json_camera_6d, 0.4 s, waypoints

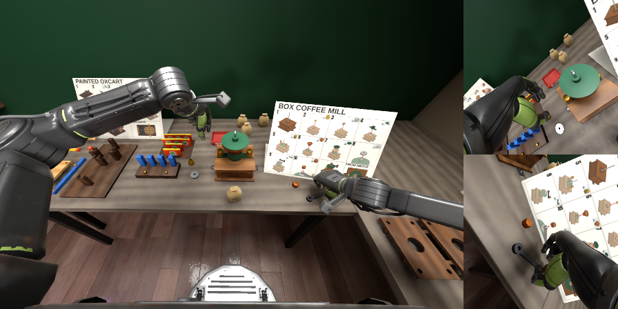R 351 141 595, 31 57 76, -33 -69 65, 16, tips 18 25 107, 17 68 108, 6 44 74, -10 40 66, -21 39 60. L -94 -75 528, 0 68 73, -12 73 -68, 28, tips 15 -26 124, 23 -69 125, 6 -70 125, -10 -40 65, -21 -39 59. Base. Head 0 47. Camera 559, 0 -69 -73
{"right": {"position": [0.351, 0.141, 0.595], "rotation": [-0.895, 0.446, 0.022, -0.326, -0.686, 0.650], "gripper": 0.016, "thumb": [0.018, 0.025, 0.107], "index": [0.017, 0.068, 0.108], "middle": [0.006, 0.044, 0.074], "ring": [-0.010, 0.040, 0.066], "little": [-0.021, 0.039, 0.060]}, "left": {"position": [-0.094, -0.075, 0.528], "rotation": [0.993, 0.088, -0.079, -0.118, 0.725, -0.678], "gripper": 0.028, "thumb": [0.015, -0.026, 0.124], "index": [0.023, -0.069, 0.125], "middle": [0.006, -0.070, 0.125], "ring": [-0.010, -0.040, 0.065], "little": [-0.021, -0.039, 0.059]}, "base": [0.000, 0.000, 0.000], "head": [0.004, 0.813]}

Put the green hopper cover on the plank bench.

{"right": {"position": [0.351, 0.142, 0.595], "rotation": [-0.895, 0.446, 0.021, -0.326, -0.686, 0.650], "gripper": 0.016, "thumb": [0.017, 0.026, 0.107], "index": [0.017, 0.068, 0.108], "middle": [0.006, 0.044, 0.074], "ring": [-0.010, 0.040, 0.066], "little": [-0.021, 0.039, 0.060]}, "left": {"position": [-0.013, -0.111, 0.519], "rotation": [1.000, 0.014, -0.006, -0.014, 0.726, -0.687], "gripper": 0.034, "thumb": [0.015, -0.022, 0.124], "index": [0.023, -0.071, 0.125], "middle": [0.006, -0.071, 0.125], "ring": [-0.010, -0.040, 0.065], "little": [-0.021, -0.039, 0.059]}, "base": [0.000, 0.000, 0.000], "head": [0.004, 0.813]}
